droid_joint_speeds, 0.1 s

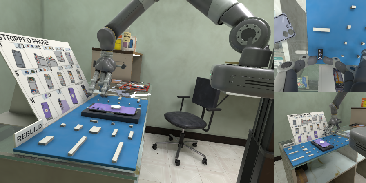R joints 15 47 20 93 -35 50 -104, 653 -8 40, 0 0 -100, -26 97 0, 15, tips 0 -20 158, 30 125 157, 0 18 160, -30 123 159. Torso joints 906. Base. Camera 192 749 240, 34 -92 -21, -93 -37 10

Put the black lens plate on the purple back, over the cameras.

[-0.03, 0.09, -0.02, -0.02, -0.01, -0.08, 0.05, 0.90, 0.000, 0.000, 0.000, 0.000, 0.000, 0.000, 0.000, 0.000, 0.000, 0.000, 0.000, 0.000, 0.000, 0.000, 0.000, 0.00]
